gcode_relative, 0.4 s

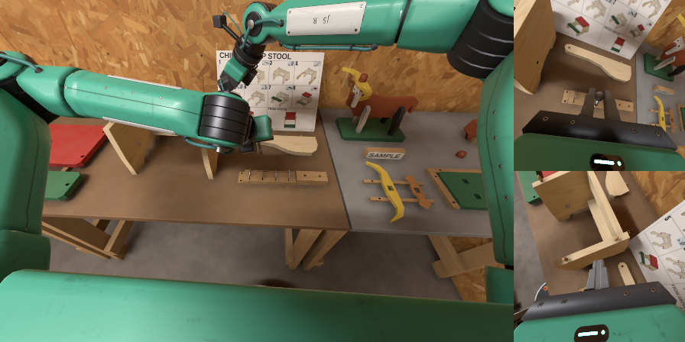R 653 135 251, 13 55 -83, 97 -23 0, 0. L 518 30 204, 67 -20 -72, -1 -96 26, 17. Base. Camera 133 6 536, 63 4 -77, 6 -100 0

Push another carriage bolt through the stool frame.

T1 G91 G1 X-0.1 Y0.3 Z0.0
T2 G91 G1 X5.1 Y101.9 Z29.0 A-9.3 B11.7 C7.1 S0.0
